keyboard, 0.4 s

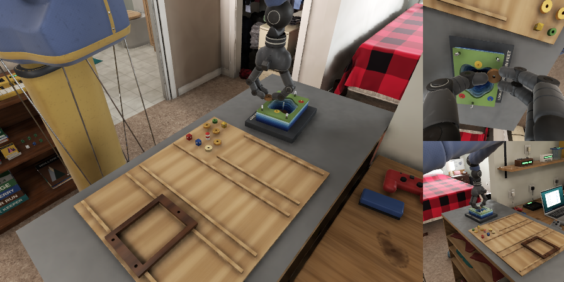R 178 471 812, -1 100 1, -85 -1 53, 18, tips 0 -22 159, 15 19 160, -15 19 160. Camera 1438, -2 63 78, 100 4 0

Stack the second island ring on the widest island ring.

> d52 f16 w12 e4 x15
